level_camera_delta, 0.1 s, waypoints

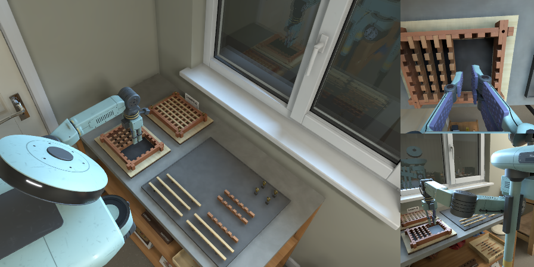R -254 1158 997, 0 100 0, 65 0 -76, 16. Base. Camera 1250, 3 75 66, 100 -4 0

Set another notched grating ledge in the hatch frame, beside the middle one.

R581493441499532499511 B501500500
